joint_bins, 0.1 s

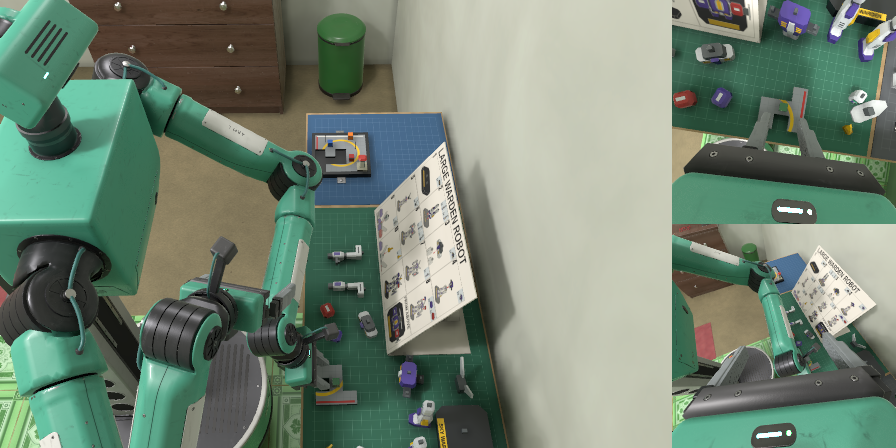R joints 45 62 -1 140 -67 86 -5, 371 -218 464, 27 70 -66, 96 -28 10, 110. L joints 63 -10 -95 87 -142 93 98, 473 -206 75, 43 0 -90, 0 -100 0, 40. Torso joints 702. Base. Camera 483 -647 1186, 2 60 -80, 100 -3 0

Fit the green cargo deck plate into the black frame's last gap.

128 128 128 128 128 128 128 255 126 128 126 123 126 122 126 92 128 128 128 128
